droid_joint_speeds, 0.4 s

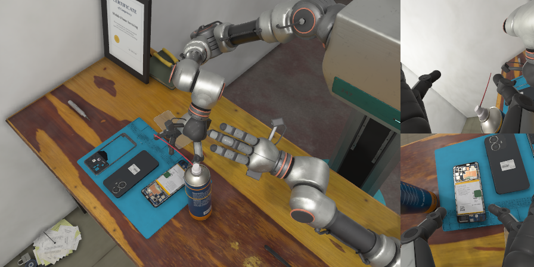R joints 19 56 -12 124 -131 87 -46, 522 -340 79, 56 3 -83, -12 -99 -11, 73, tips 0 -46 145, 23 102 130, 0 44 147, -23 103 129. L joints 46 8 -53 103 -137 15 -141, 514 -211 308, 38 -89 25, -44 -42 -80, 92, tips 0 55 145, 23 -103 129, 0 -54 146, -23 -103 129. Torso joints 584. Camera 865 130 975, -40 -44 -80, -70 71 -4

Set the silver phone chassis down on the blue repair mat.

[-0.26, 0.23, 0.45, 0.26, 0.46, -0.05, 0.32, 0.42, 0.000, 0.000, 0.000, 0.000, 0.000, 0.000, 0.000, 0.000, 0.000, 0.000, 0.000, 0.000, 0.00, 0.00, 0.00, 0.00, 0.00, 0.00, 0.00, 0.27, 0.000, 0.000, 0.000, 0.000, 0.000, 0.000, 0.000, 0.000, 0.000, 0.000, 0.000, 0.000, 0.000]
